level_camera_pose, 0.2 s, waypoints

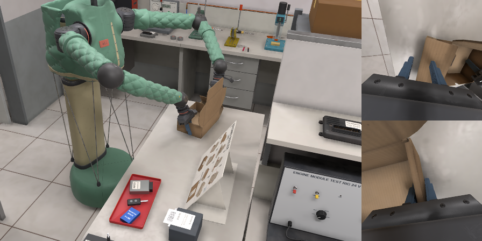R 108 1159 1658, 34 92 -18, -49 1 -87, 18. L 269 1091 1932, -7 94 -34, -47 -33 -82, 42. Base. Camera 1180, 2 55 84, 100 -4 0
R527790664534592482451501413018 L567773733493594466453467418042 B500500500

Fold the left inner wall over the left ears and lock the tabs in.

R527794664536591479450500413018 L564769728506595468453474416065
